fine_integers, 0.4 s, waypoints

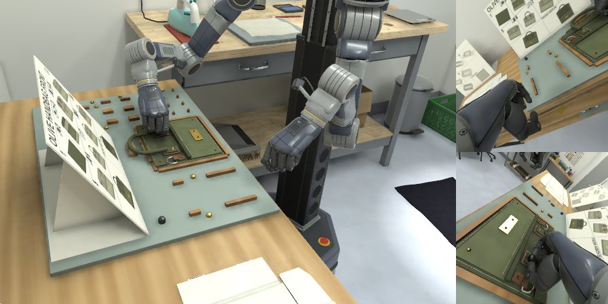R 480 -124 22, -1 -1 -100, 35 94 -1, 4, tips 16 34 106, 18 60 107, 6 45 69, -10 42 62, -21 41 56. L 418 272 75, 0 0 -100, -97 26 0, 10, tips 18 -29 107, 17 -65 108, 7 -43 74, -10 -40 66, -21 -39 60. Base. Camera 1077 736 640, -60 -58 -55, -72 70 4
48049,-12400,2157,-5544,-30874,94,356,1640,3386,10647,1836,5974,10748,630,4512,6938,-1003,4171,6215,-2123,4080,5582,41805,27176,7505,19126,-24896,65,1001,1793,-2910,10675,1746,-6504,10777,664,-4319,7427,-977,-3993,6639,-2141,-3871,5986,0,0,0

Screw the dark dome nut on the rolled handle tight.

47954,-12351,2073,-5530,-30868,107,926,1589,3073,10510,1908,6469,10735,628,4512,6949,-1011,4162,6128,-2085,4085,5592,41794,27193,7506,19128,-24898,58,1047,1791,-2920,10674,1736,-6494,10768,663,-4326,7445,-981,-3989,6632,-2120,-3867,5990,-6,-5,-1
